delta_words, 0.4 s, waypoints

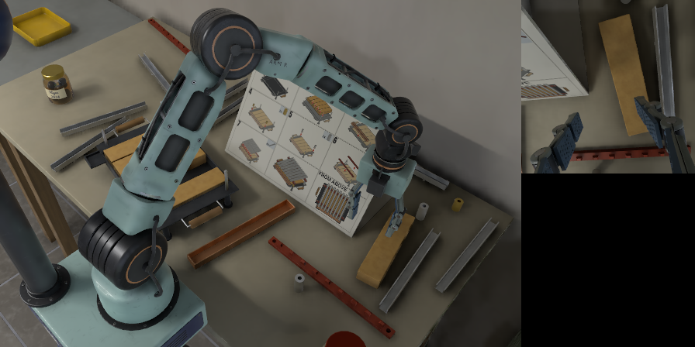R 250 849 673, 0 100 0, 84 1 -54, 77. Base. Camera 963, 0 72 69, 100 -1 0

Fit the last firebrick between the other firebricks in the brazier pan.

R left 1 B500468501
